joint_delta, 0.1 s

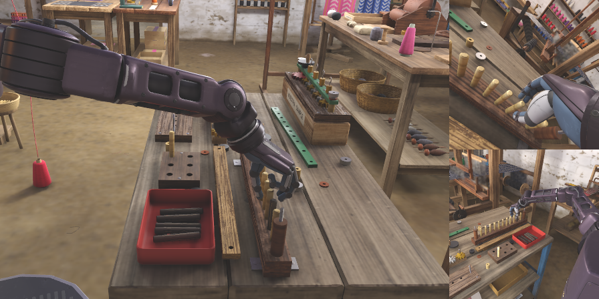R joints 105 67 -124 76 -103 40 -140, 562 -460 89, 0 0 -100, 94 -33 0, 25, tips 12 20 105, 20 58 106, 5 58 106, -8 34 54, -18 32 48. Torso joints 612. Base. Camera 218 -1013 482, 37 82 -43, 92 -39 5

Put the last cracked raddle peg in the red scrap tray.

R500500500500500500500501t500500500i500500500m500501500r500500500l500500500 B500500500
